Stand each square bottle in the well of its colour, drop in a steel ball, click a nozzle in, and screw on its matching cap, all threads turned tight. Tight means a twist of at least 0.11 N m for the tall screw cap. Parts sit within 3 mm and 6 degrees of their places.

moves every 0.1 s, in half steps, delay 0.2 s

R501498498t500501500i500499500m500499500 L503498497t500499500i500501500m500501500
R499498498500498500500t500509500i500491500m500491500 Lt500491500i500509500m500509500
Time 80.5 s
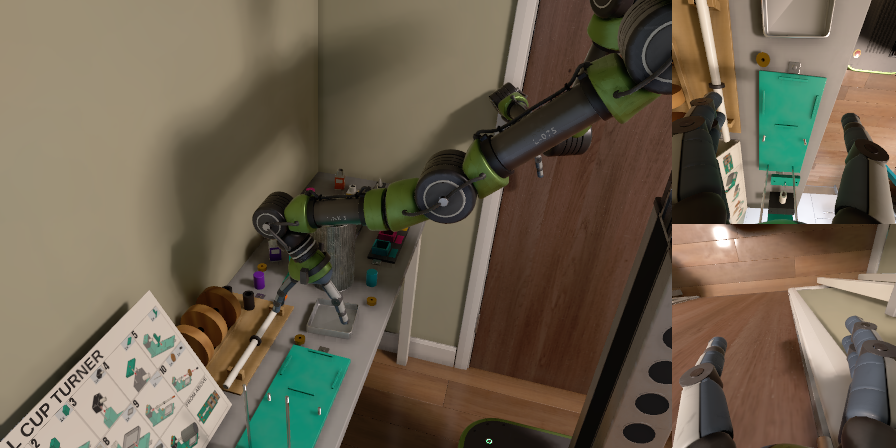C532 R644704657500600500405500530126t500425646i512574647m488574647e641641577 L488704485500600500595500469126t500575645i512426647m488426647e549618465

R495496496500496500500t500512500i500488500m500488500 L501500498501500502500t500488500i500512500m500512500
R476492495500490500500t500511500i500489500m500489500 L500502500504500507500t500489500i500511500m500511500
R454488494500480500500t500510499i500490499m500490499 L498506501505500516500t500489500i500511500m500511500
R423480493502466501500t500511500i500489500m500489500 L499510502509500526500t500489500i500511500m500511500
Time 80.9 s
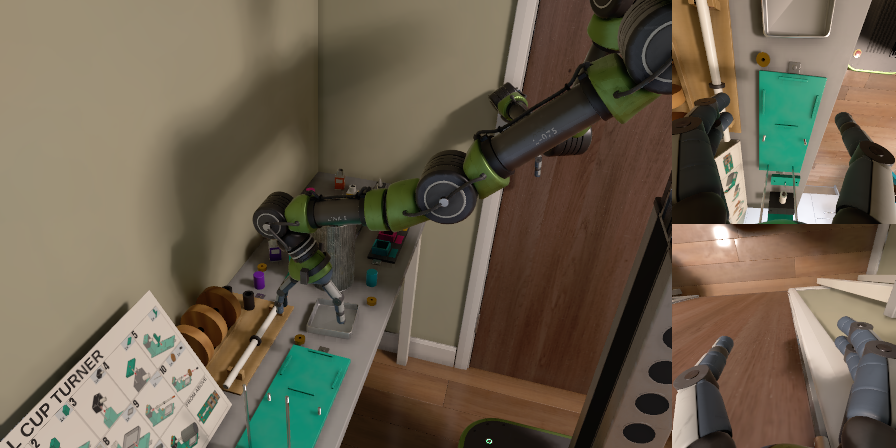C532 R643704657500600500404500528109t500436646i512562647m488562647e641641577 L488704485499600501595502469109t500564646i512437647m488437647e550619465

R394474493501452502500t500511500i500489500m500489500 L501510502510500536500t500489500i500511500m500511500
R373468491499442502500t500512500i500488500m500488500 L508500500513500541500t500489500i500511500m500511500
R361464491499438502500t500511500i500489500m500489500 L519488499513500546500t500489500i500511500m500511500
R357462490499436502500t500511500i500489500m500489500 L532468497514500544500t500489500i500511500m500511500
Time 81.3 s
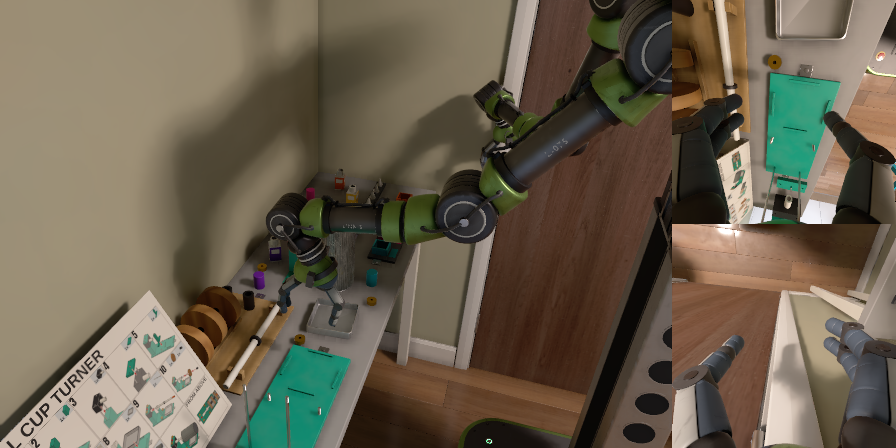C532 R627700656500600500400500504083t500449646i512549647m488549647e637641575 L488706486480598506593520470084t500551646i512450647m488450647e563629461

R354462491499434502500t500511500i500488500m500488500 L548450494514500542500t500489500i500511500m500511500
R355464489499434502500t500507500i500494500m500494500 L559430491513500540500t500489500i500511500m500511500
R352464491499434502500t500513498i500490499m500490499 L571416488514500538500t500494499i500505499m500505499
R353464489499434504500t500504500i500496500m500496500 L577406486512500537500t500479495i500517497m500517497
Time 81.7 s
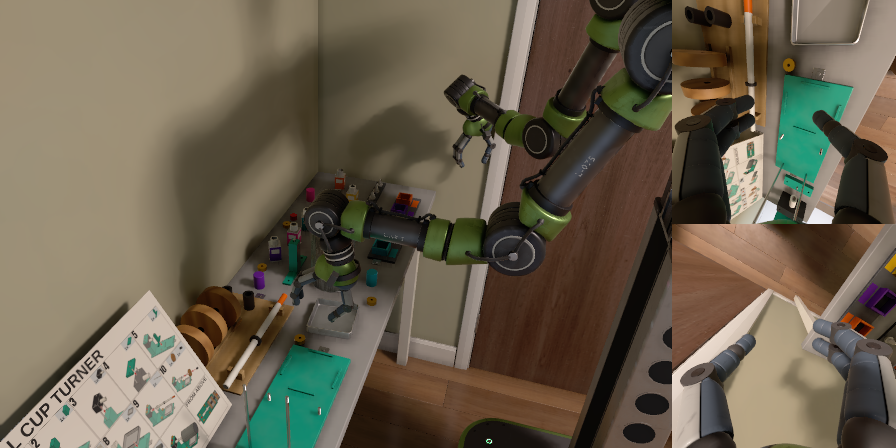C532 R602694655500600499406500466058t500462646i512537647m488537647e631640575 L494699486457589514585545473058t500538646i512463647m488463647e585640455

R353462489499434504500t500512497i500490498m500490498 L580402485512500537500t500495499i500504499m500504499
R355462489499434504500t500525492i500479495m500479495 L574408485511500533500t500482495i500515497m500515497
R355462489499436502500t500498500i500501500m500501500 L562422488509500526500t500508502i500495501m500495501
R359464491499438502500t500490503 L545444491507500519500
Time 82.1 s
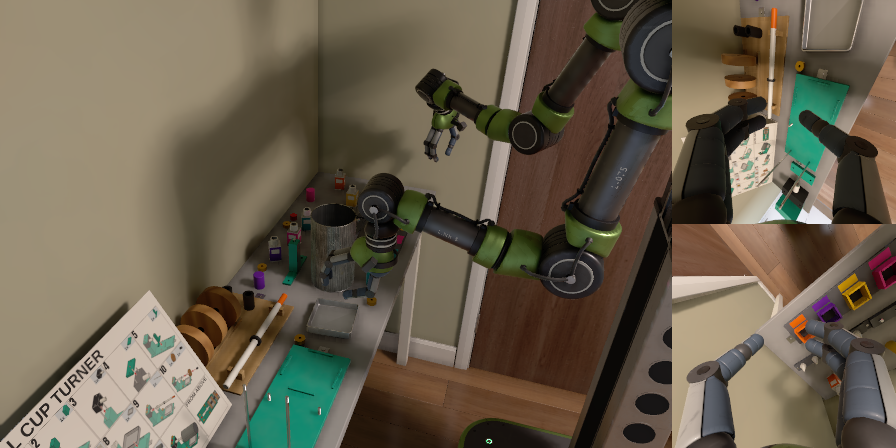C532 R576688654499600498426498433032t500476643i512526645m488526645e621638578 L506683483439577519573564477034t500525643i512473645m488473645e607645447

R365466490501440502500 L526468495i500492502m500492502
R386470490501448502500i500505501m500505501 L511484497502500507500
R411476492501460502500t500498500 L505494497
R440482492499472502500
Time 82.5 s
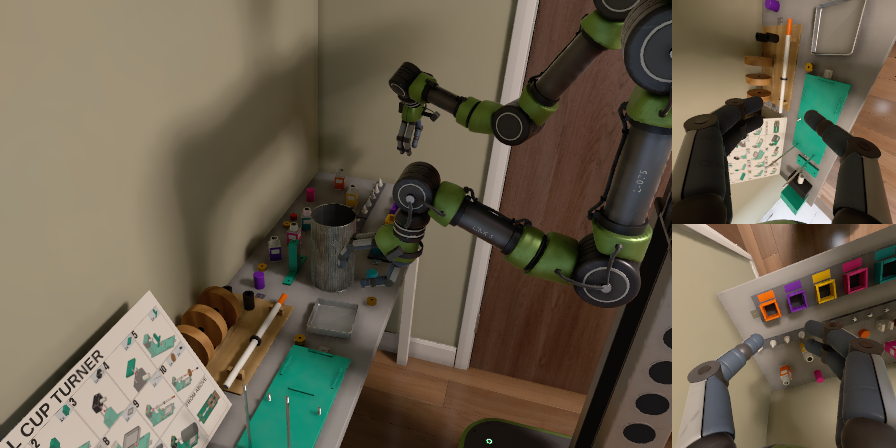C532 R553683652500600498454498411047t500467646i512531646m488531646e611633581 L512675483433571521568570479046t500532645i512469646m488469646e615645444

R466488496499484502500
R484492497499492502500
hold
hold
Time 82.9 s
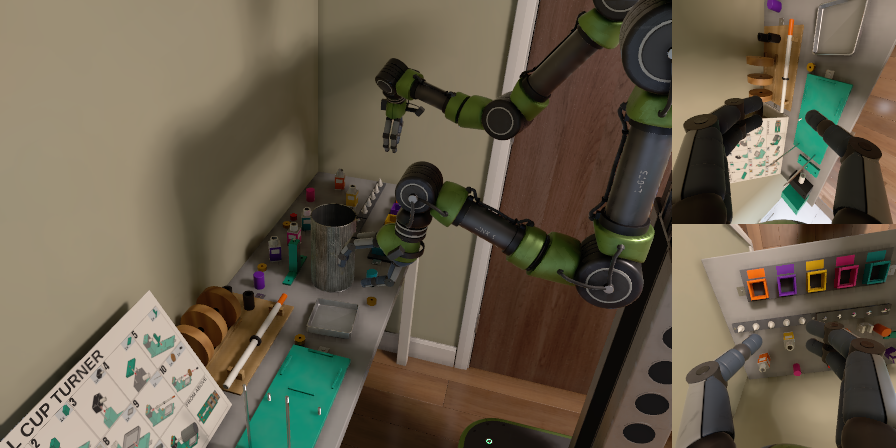C532 R545681652499600498466498406048t500467645i512532647m488532647e607630582 L512675482433571522567571479047t500533645i512469647m488469647e616645444

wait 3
R503498497
R506496495 L503498497
hold
hold
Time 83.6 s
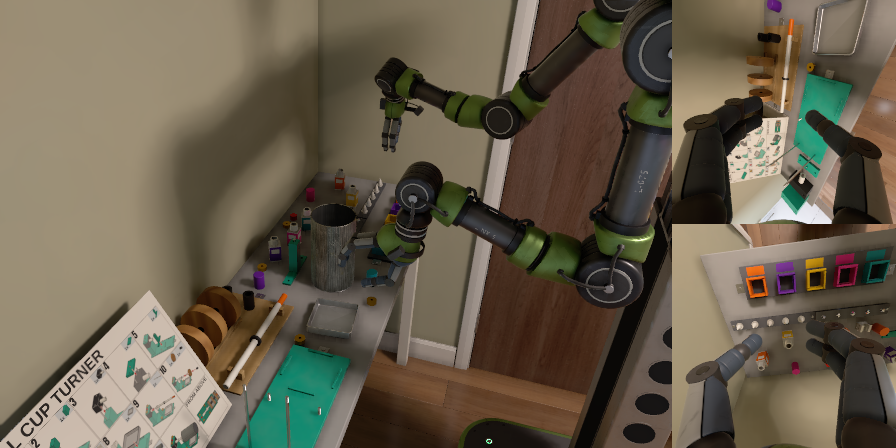C532 R545681652499600498466497406048t500467645i512532647m488532647e607631582 L512675482433571522567571479047t500533645i512469647m488469647e616645444

hold
hold
B504500500
B514500500
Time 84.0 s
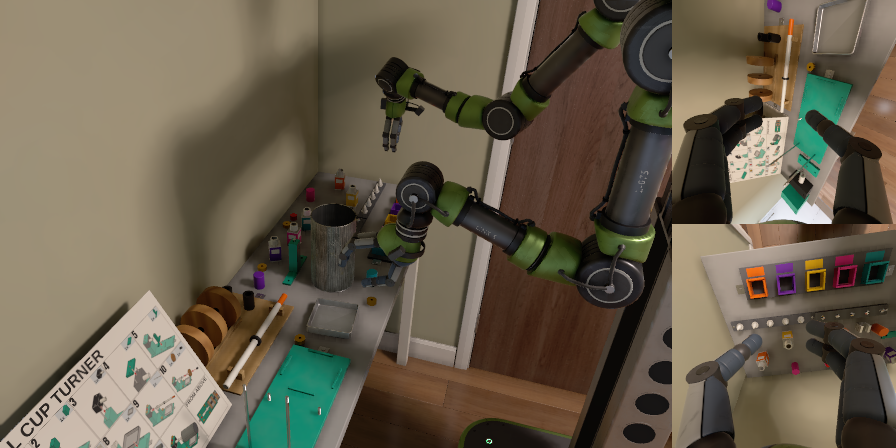C532 R545680652499600498466497406048t500467645i512532647m488532647e607631582 L512675482433571522567571479047t500533645i512469647m488469647e616645444

R498500499 B526500500
B537500500
B543500500
B544500500
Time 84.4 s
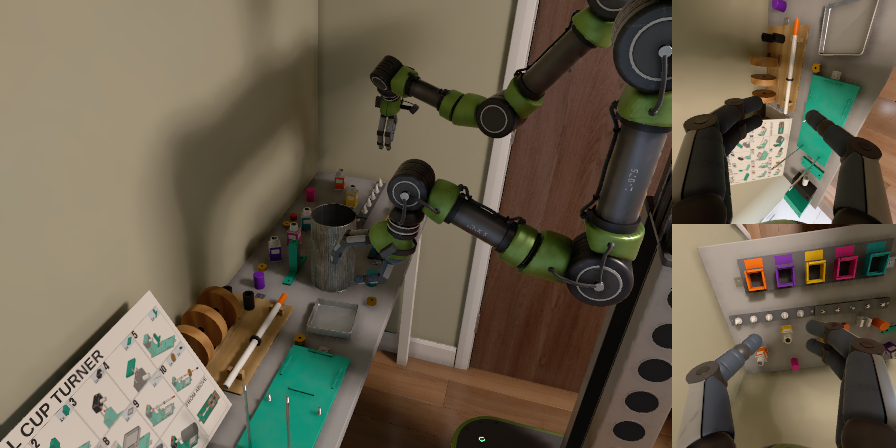C532 R537680654498600498466497406048t500467645i512532647m488532647e597630585 L504674485432570522567571479047t500533645i512469647m488469647e606645447

B541500500
B533500500
B521500500
hold
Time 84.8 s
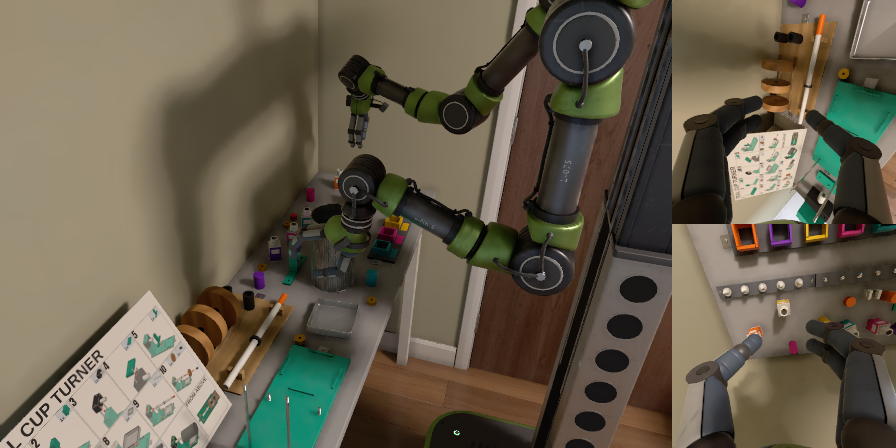C532 R517681661500600497466497406048t500467645i512532647m488532647e580631590 L484676491433571521568570478047t500533645i512469647m488469647e589645452

hold
hold
hold
hold
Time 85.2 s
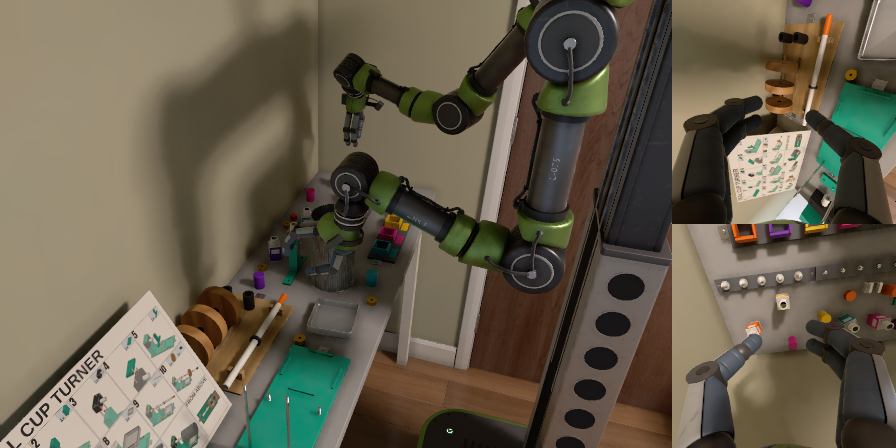C532 R517680660499600498466497406048t500467645i512532647m488532647e579631591 L484675491432570522567571479047t500533645i512469647m488469647e588645453

hold
hold
hold
hold
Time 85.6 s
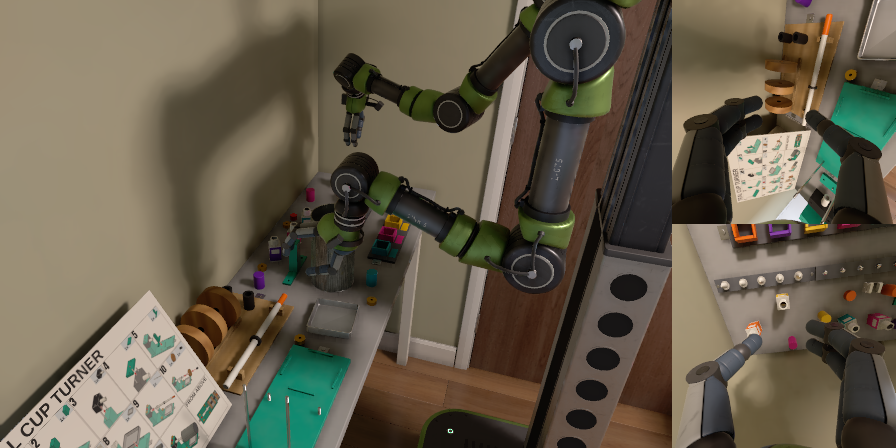C532 R516681661499600497466497406048t500467645i512532647m488532647e578630591 L483675492433571522567571479047t500533645i512469647m488469647e587645453

hold
hold
hold
hold
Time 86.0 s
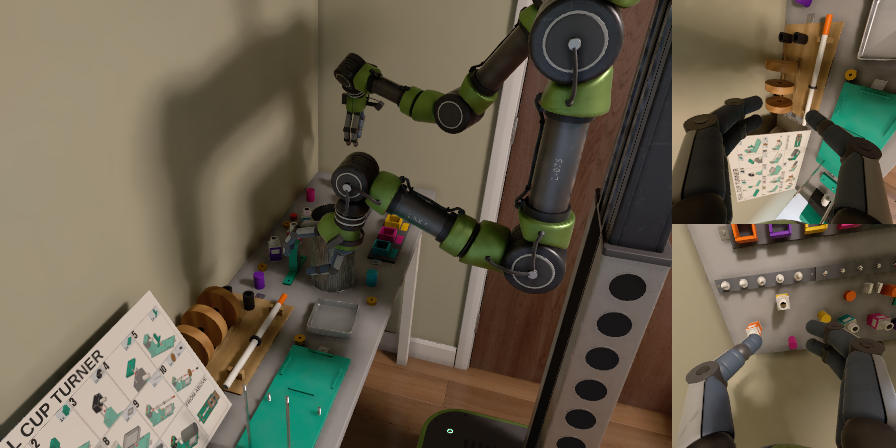C532 R517680661499600498466497406048t500467645i512532647m488532647e578631591 L484675491432570522567571479047t500533645i512469647m488469647e588645453

R499500502
R500498508501498502500
R495498524503496505500
R487498542503492509500
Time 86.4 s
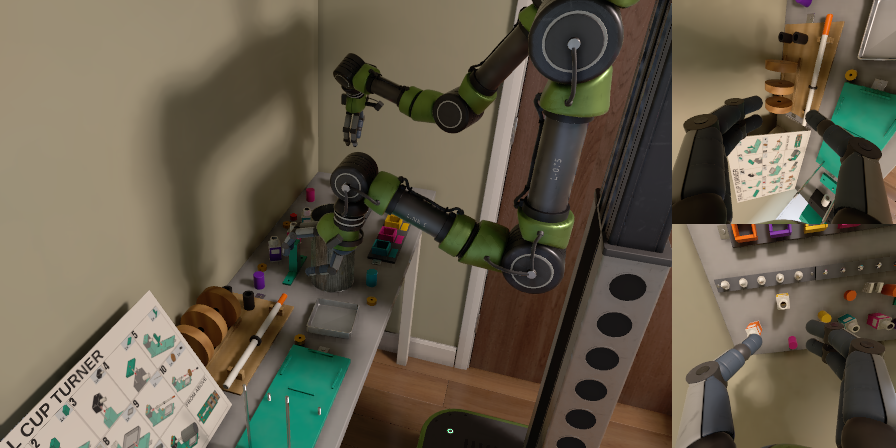C532 R516681661499600498466497406048t500467645i512532647m488532647e578630591 L483675491433571522567571479047t500533645i512469647m488469647e587645453

R477500568504488514500
R469500589505484518500
R466500598504482520500
R467500595504482520500
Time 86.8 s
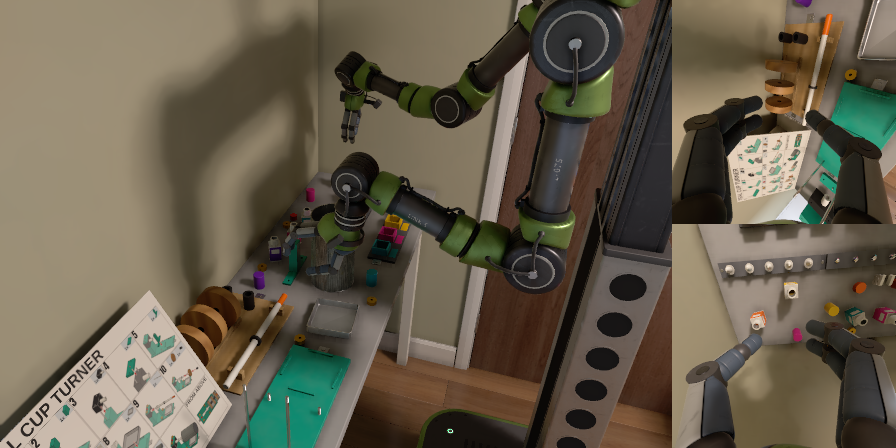C532 R513681669493600499471497404048t500467645i512532647m488532647e577629594 L484675491433571522567571479047t500533645i512469647m488469647e587645453

R474498578505484518500
R482496559505488516500
R489496536
R494498519502496507500
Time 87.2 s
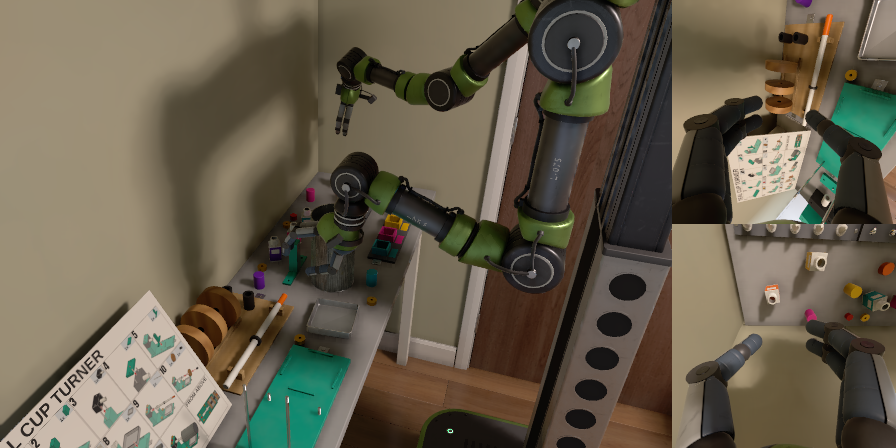C532 R507681685483599500482497402048t500467645i512532647m488532647e574622604 L483675492433571522567571479047t500533645i512469647m488469647e587645453

hold
hold
hold
hold
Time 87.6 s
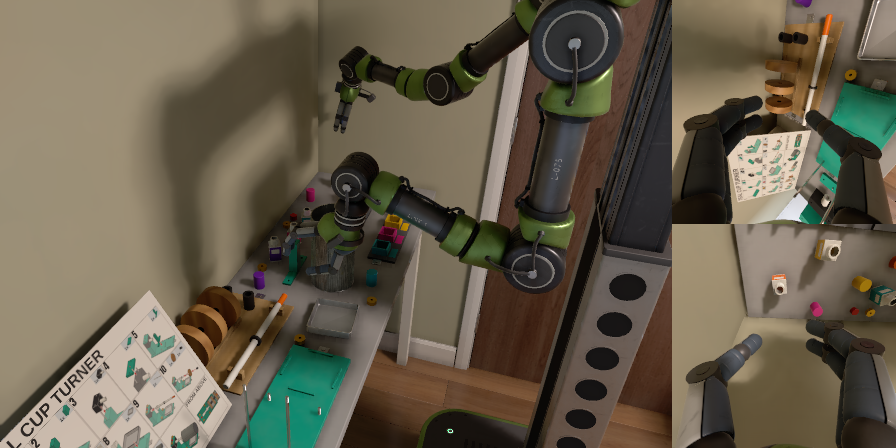C532 R506681689479598500484497401048t500467645i512532647m488532647e573619607 L483675491433571522567571479047t500533645i512469647m488469647e587645453

hold
R503504497e498504501 L503506497e498508501
R503516497e498518501 L503520497e498520501
R501534496e498534501 L503536497e498536501
R501548498e498544501 L501550498e498548501
R501562498e495548503 L501562498e500552500
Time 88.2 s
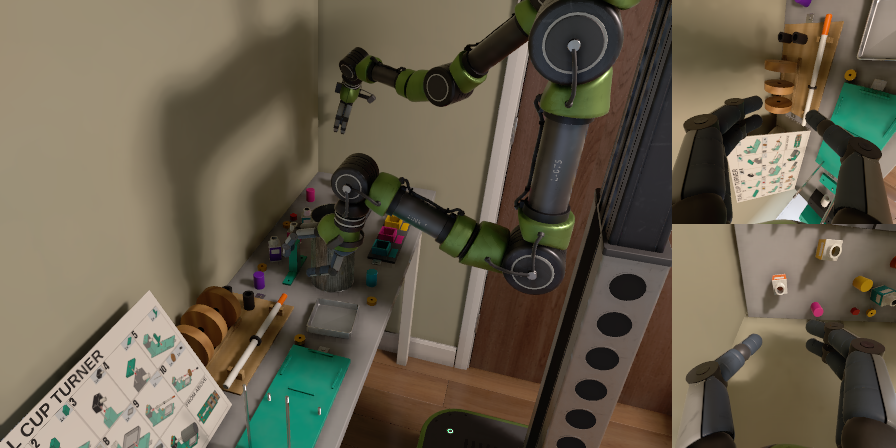C532 R506683689479598500484497401048t500467645i512532647m488532647e574622607 L484677491433571522567571479047t500533645i512469647m488469647e588648453

R501560498e497550503 L501562498e500552500
R503554497e498550501 L502556499e500552500
R503548497e498550501 L503552497e498552501
R503548497e498550501 L503550497e498552501
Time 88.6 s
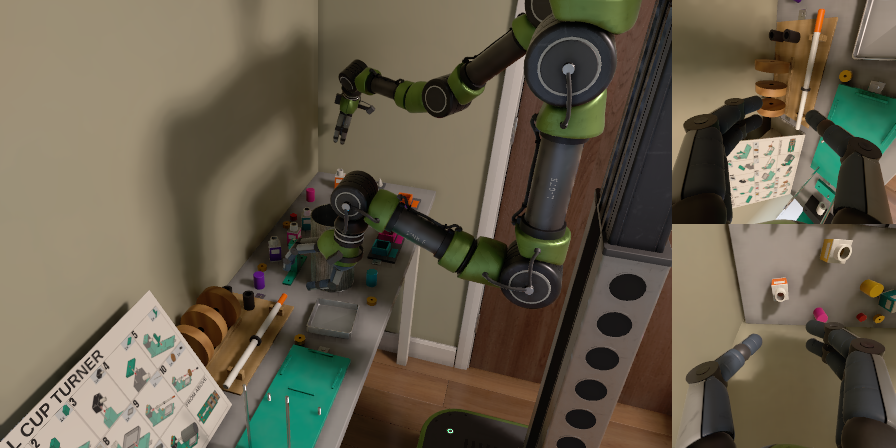C532 R506694689479598500484497401048t500467645i512532647m488532647e573631608 L483687491433571522567571479047t500533645i512469647m488469647e588657453

R501548496e498550501 L501550496e498552501
R501550498e498548501 L501552498e496552501
R501550498e498548501 L501552498e496552501
R501548498e498550501 L501548498e496552501
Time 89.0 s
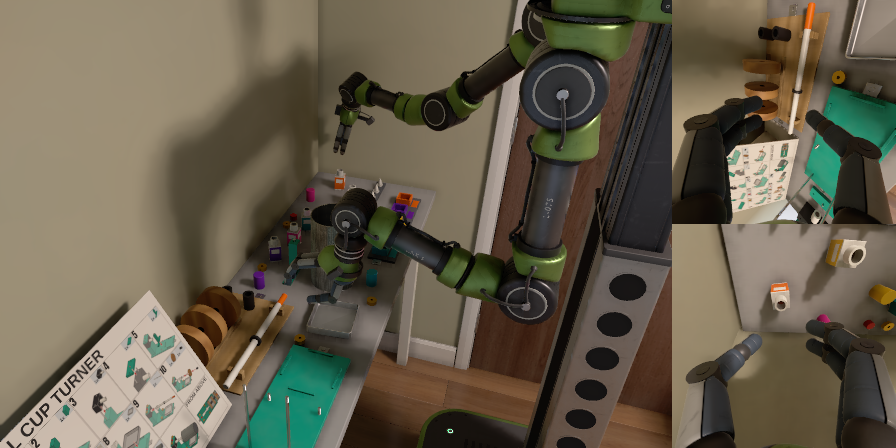C532 R506702689479598500484497401048t500467645i512532647m488532647e573640607 L484696491432571522567571479047t500533645i512469647m488469647e588665453

R502546499e498550501 L501548498e498552501
R502542499e498550501 L501544498e496552501
R503532497e498548499 L502534499e495548503
hold
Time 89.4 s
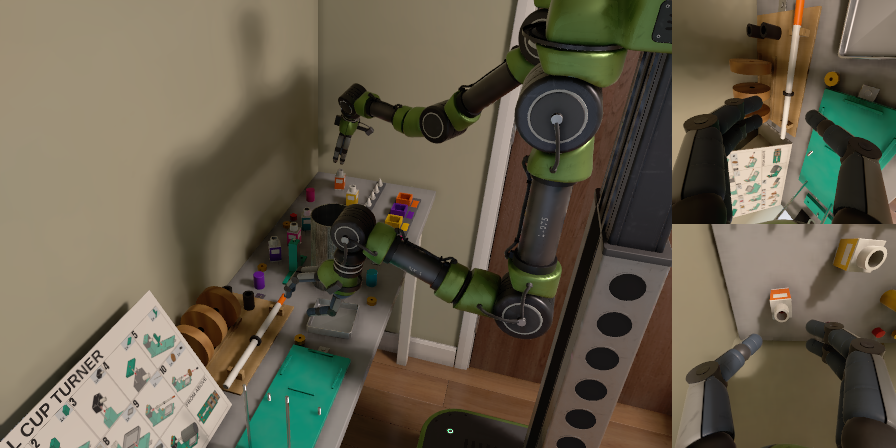C532 R506711689479598500484497401048t500467645i512532647m488532647e573648608 L483705491432571522567571479047t500533645i512469647m488469647e588674453

hold
L501502496
L501502496
hold
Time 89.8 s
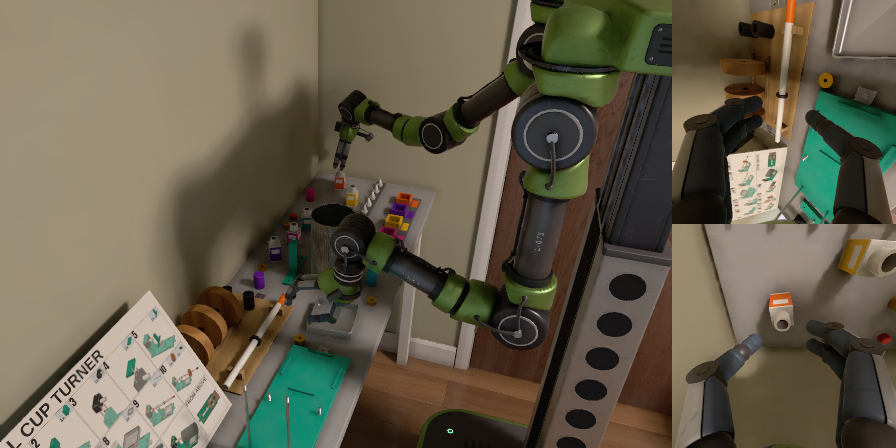C532 R506714689479598500484497401048t500467645i512532647m488532647e574652607 L484708492433571522567571479047t500533645i512469647m488469647e587678453

R501500498
hold
R501502498
R501506498
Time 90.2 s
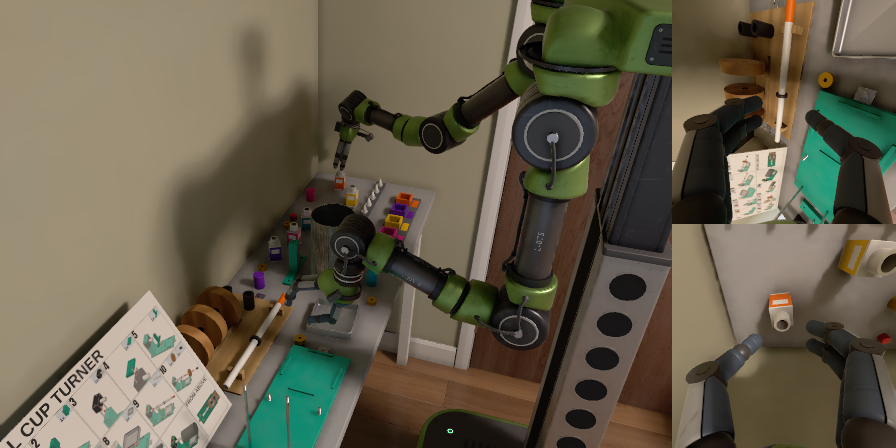C532 R506714689479598500484497401048t500467645i512532647m488532647e574652607 L484708491433571522567571479047t500533645i512469647m488469647e588678453

R503520497
R504542495
R504558495502502499500
R501564496
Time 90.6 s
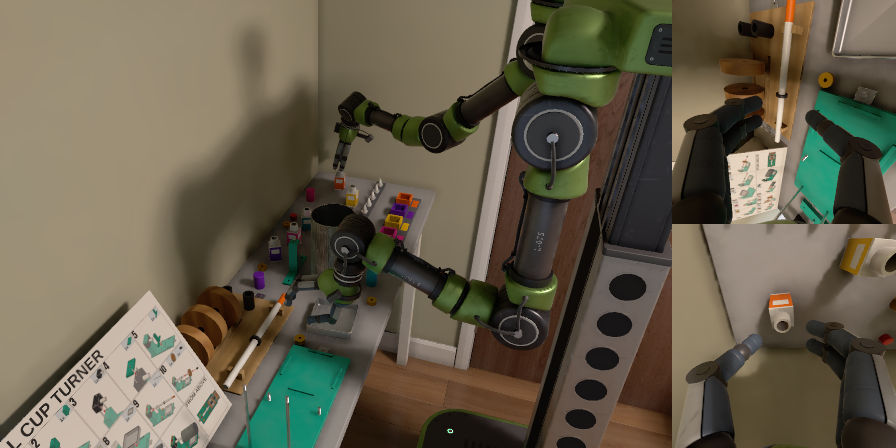C532 R506716689479598500484497401048t500467645i512532647m488532647e573652608 L484708491433571522567571479047t500533645i512469647m488469647e588678453

R501554496
R501536498
R501518496
R501506496499500502500
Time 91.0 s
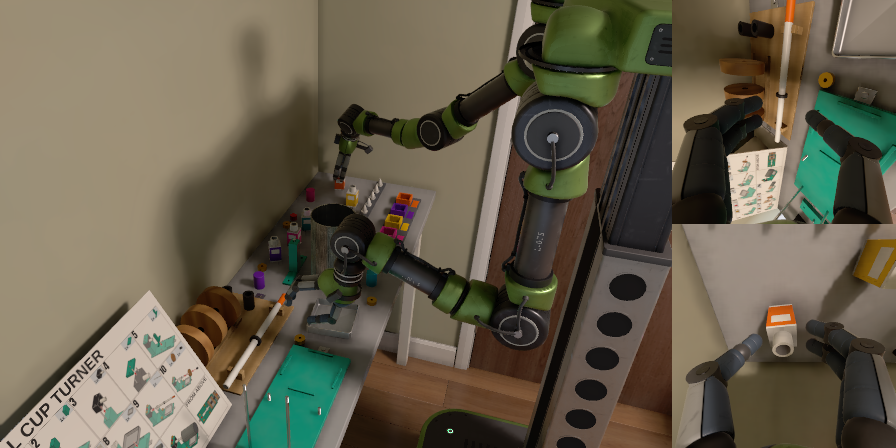C532 R506726689480598501483498401048t500467645i512532647m488532647e572650609 L484708491433571522567571479047t500533645i512469647m488469647e588678453

hold
R502498499
hold
hold
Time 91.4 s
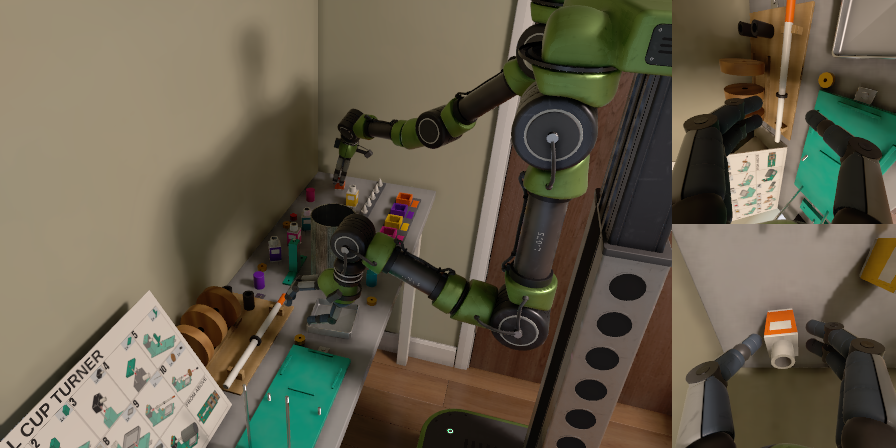C532 R506729688479598501483497401048t500467645i512532647m488532647e571650609 L484708491433571522567571479047t500533645i512469647m488469647e588678453

Rt500504500i500496500m500496500
R503494497t500505500i500495500m500495500
Ri500495500m500495500
Rt500505500i500495500m500495500
Rt500505500i500495500m500495500
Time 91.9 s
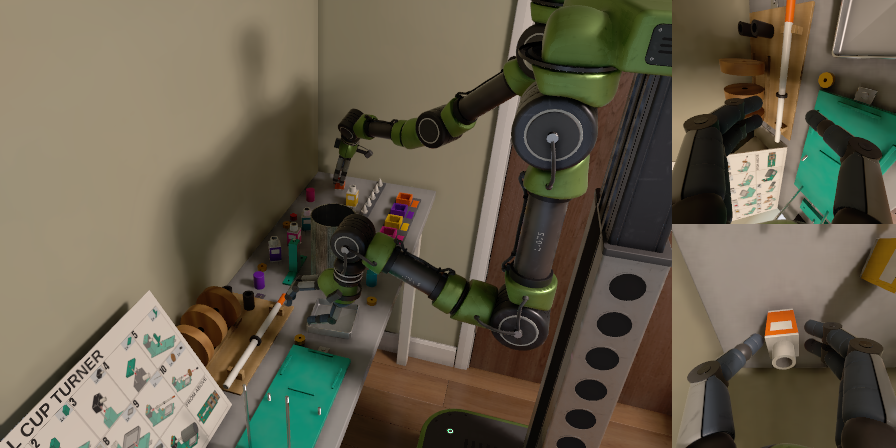C532 R506729689479598501483498401041t500470645i512529647m488529647e572650609 L484708491433571522567571479047t500533645i512469647m488469647e588678453

Rt500505500i500495500m500495500
Rt500505500i500495500m500495500
R501496498t500505500i500495500m500495500
R501494498t500501500i500499500m500499500
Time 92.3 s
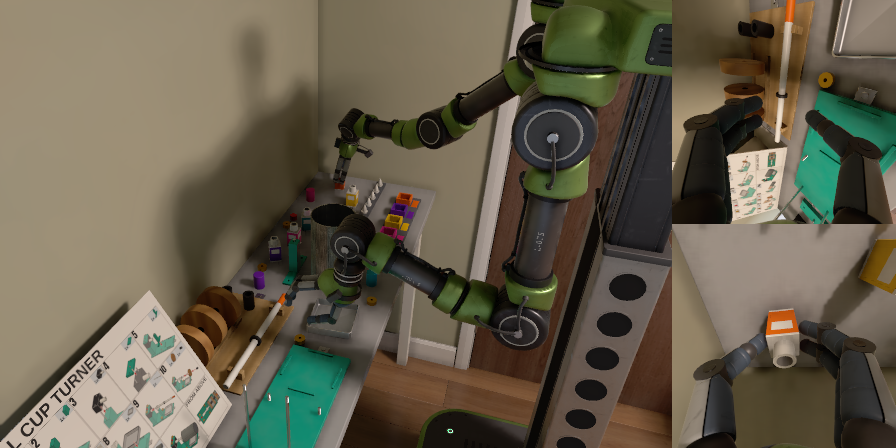C532 R506729689479598501483497401030t500476646i512523647m488523647e572650609 L484708491433571522567571479047t500533645i512469647m488469647e588678453

R502488499t500506498i500496499m500496499
R506472495t500512496i500491497m500491497
R512460493501500498500t500515494i500488496m500488496
R530452484501502498500
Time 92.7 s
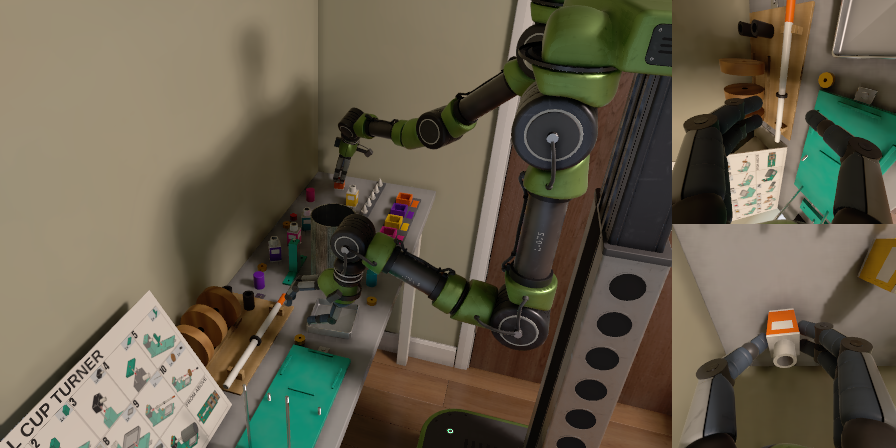C532 R506728689479598501483497401029t500477645i512522647m488522647e572650609 L484708491433571522567571479047t500533645i512469647m488469647e588678453

R550450473499504498500t500515495i500487496m500487496
R578454457498506499500
R600458447500508500500
R618462435500510500500
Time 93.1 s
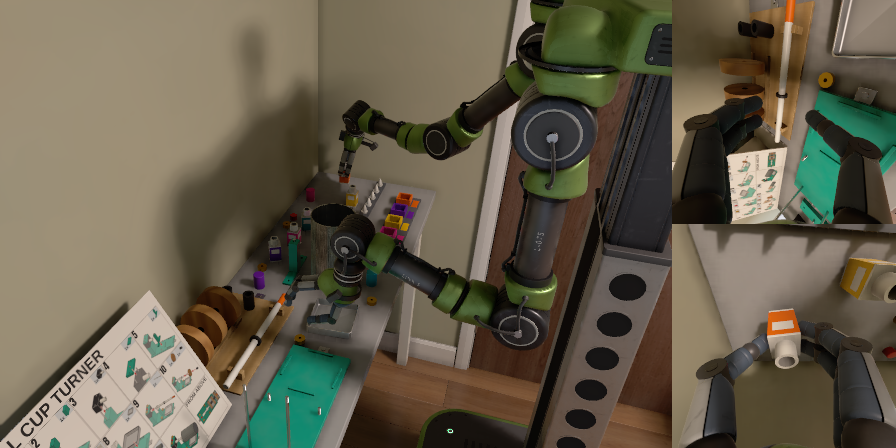C532 R512720686480598501482498402027t500478645i512522647m488522647e576656605 L484708491433571522567571479047t500533645i512469647m488469647e588678453

R632466431500510500500
R639470427500512500500
R641476428500512500500
R634486432500510500500
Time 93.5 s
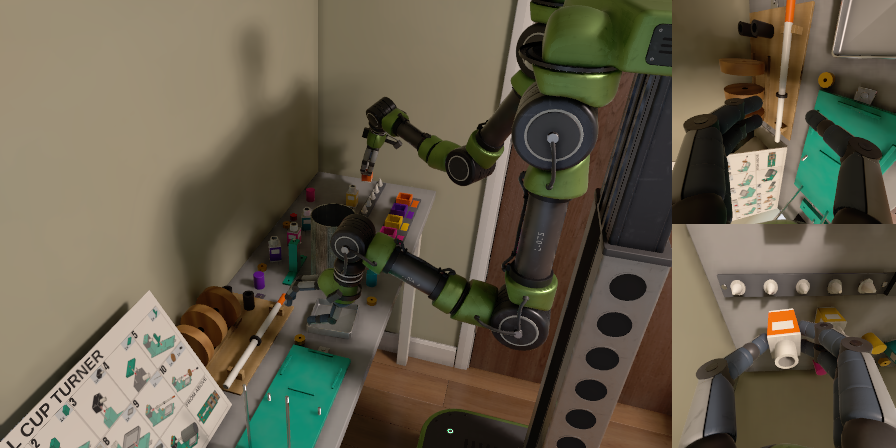C532 R532714676480598503476498403027t500478645i512522647m488522647e591668592 L484708491433571522567571479047t500533645i512469647m488469647e588678453

R621498439500510500500
R592514453
R562526467500506500500
R534526483
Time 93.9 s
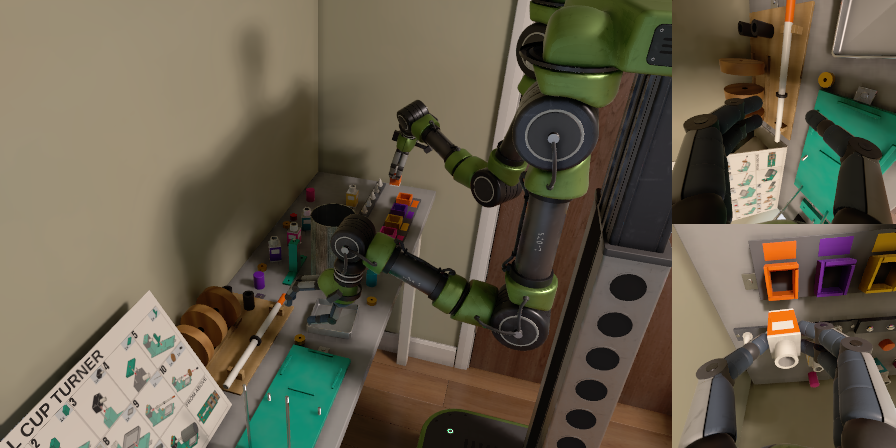C532 R555713664479598505470498405027t500478645i512522647m488522647e608677574 L484708491432571522567571479047t500533645i512469647m488469647e587678453

R515520492
R505510497
hold
hold
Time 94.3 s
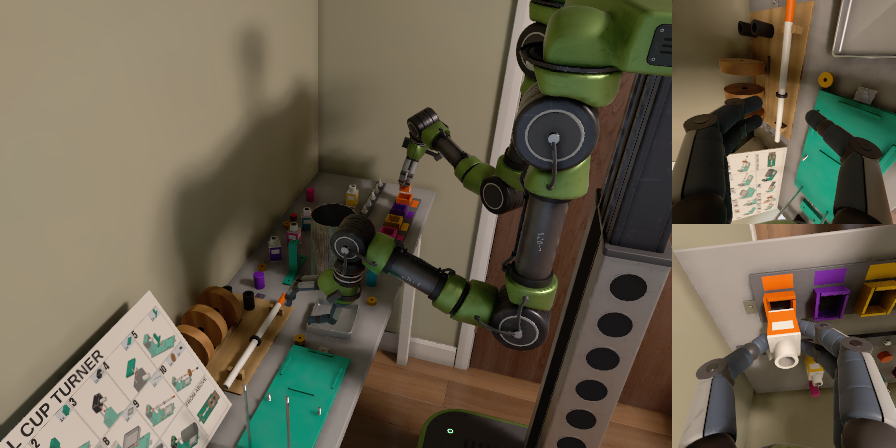C532 R559716662479598505468498405027t500478645i512522647m488522647e610677570 L484708491433571522567571479047t500533645i512469647m488469647e587678453

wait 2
R502504501498500499500
R501508502
R501510502496498501500
R501510502496498501500
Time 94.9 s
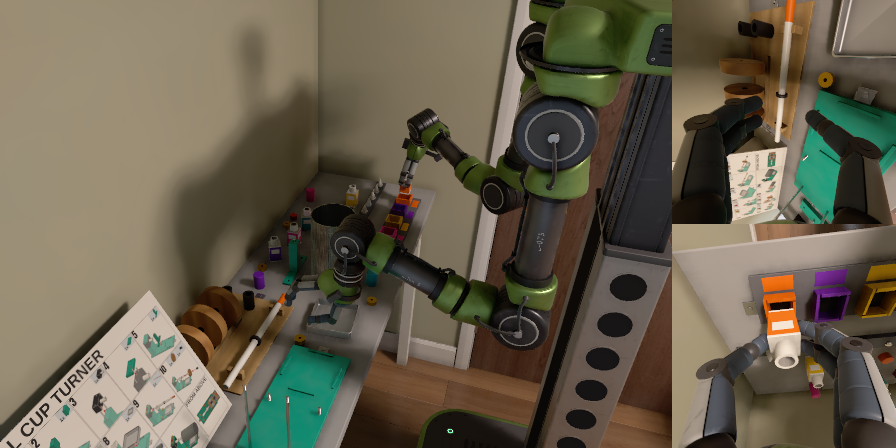C532 R559717662480598504468498405027t500478645i512522647m488522647e610677571 L484708491433571522567571479047t500533645i512469647m488469647e587678453

R501512502
R501512502
R502512501
R502510499t500513496
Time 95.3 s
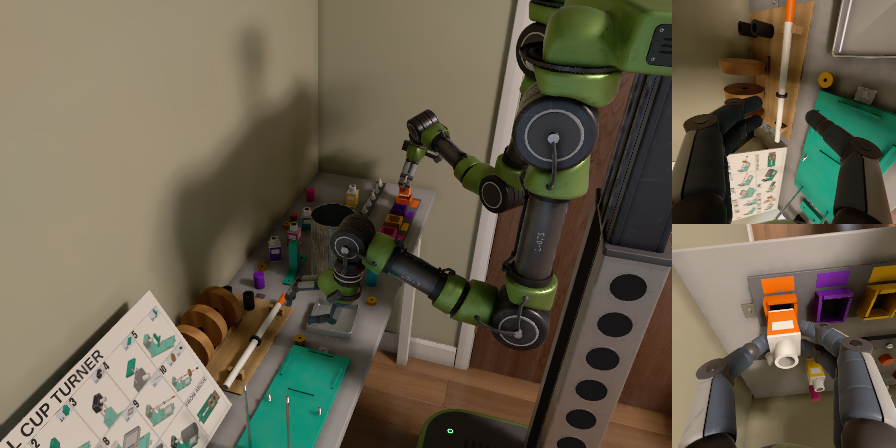C532 R559719662479598502469495405027t500478645i512522647m488522647e610677572 L484708491433571522567571479047t500533645i512469647m488469647e587678453

R502510499
R502512499
R501512498
R501512498
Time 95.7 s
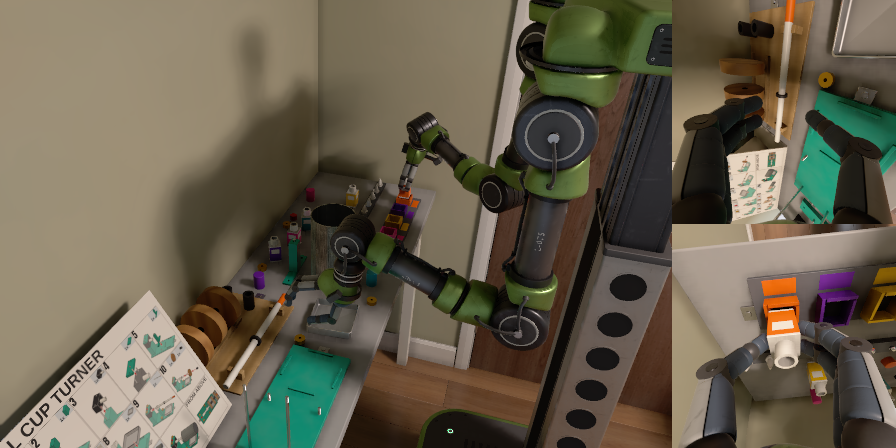C532 R559722663480598502469495405027t500478645i512522647m488522647e610677572 L484708491433571522567571479047t500533645i512469647m488469647e587678453

R501512498
R502512499
R502512499
R502510499
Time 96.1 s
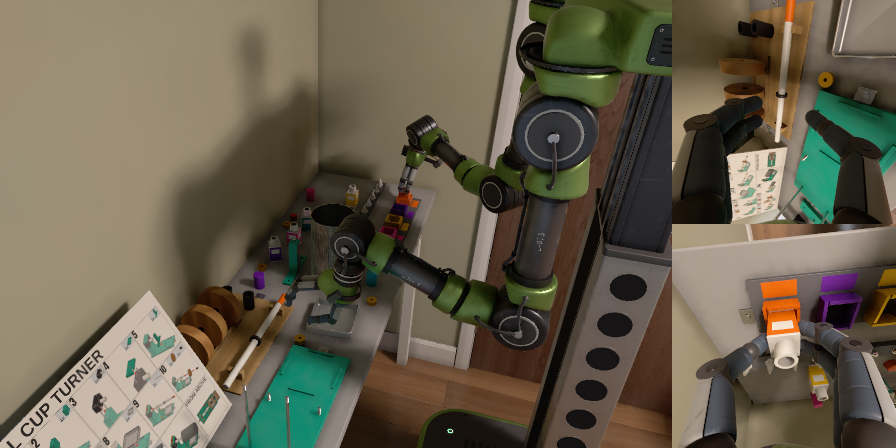C532 R559724663480598502469495405027t500478645i512522647m488522647e610677571 L484708491433571522567571479047t500533645i512469647m488469647e587678453

R501510498
R501510498
R501508498
hold
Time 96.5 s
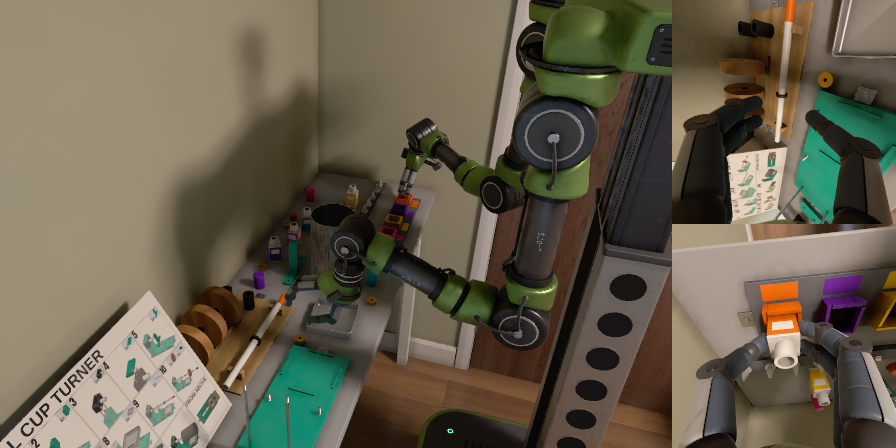C532 R559726663479598502469495405027t500478645i512522647m488522647e610677571 L484708491433571522567571479047t500533645i512469647m488469647e587678453

hold
Rt500510497i500490497m500490497
Rt500504499i500497499m500497499
Rt500499500i500501500m500501500
Rt500498500i500502500m500502500
Rt500497500i500503500m500503500
Rt500496500i500504500m500504500
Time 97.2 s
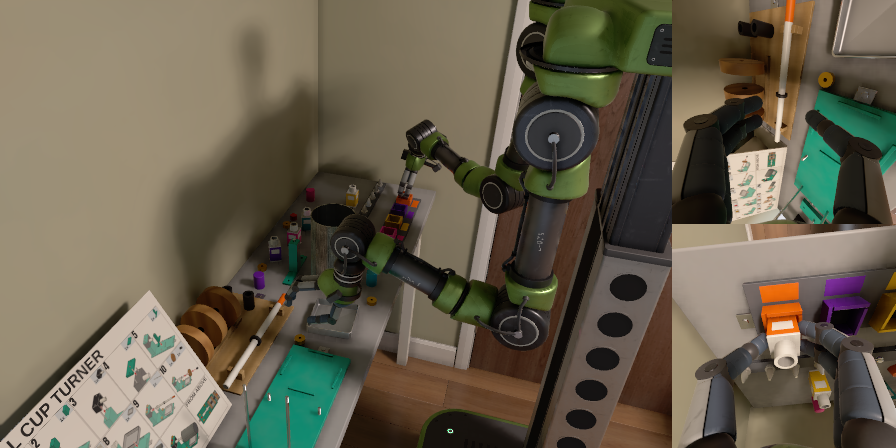C532 R559727662479598502469495405030t500476645i512523647m488523647e610677571 L484708491433571522567571479047t500533645i512469647m488469647e587678453

Rt500491500i500508500m500508500
Rt500493500
hold
hold
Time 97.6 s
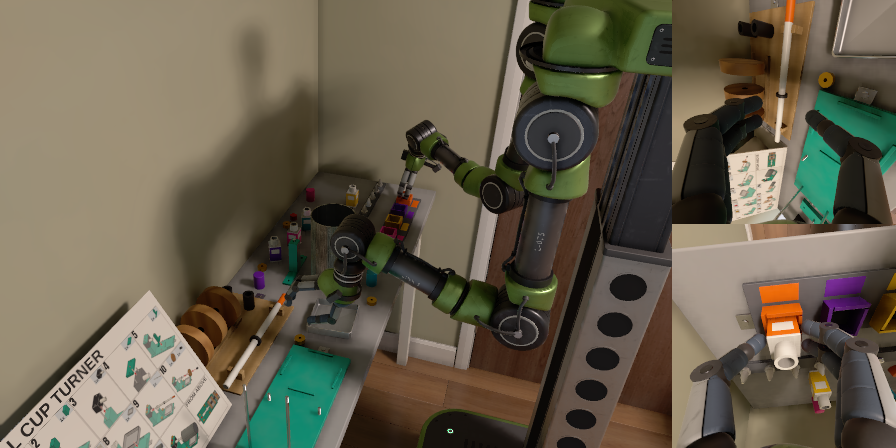C532 R559727662480598502469495405042t500470645i512528647m488528647e610677571 L484708491433571522567571479047t500533645i512469647m488469647e587678453

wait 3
R502494499
R502486499
R502466499
R498446499
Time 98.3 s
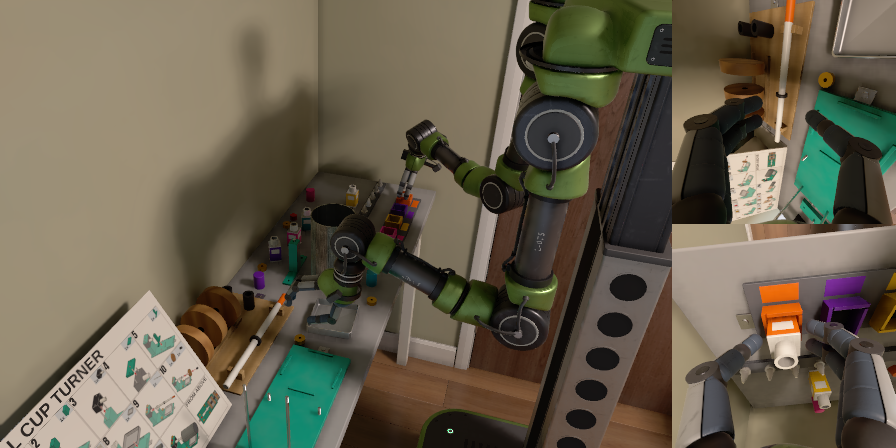C532 R559727662480598502469495405048t500467645i512532647m488532647e610677571 L484708491433571522567571479047t500533645i512469647m488469647e587678453

R482432499499500498500
R459430498500500494500
R423438498497500489500
R389450493496498486500
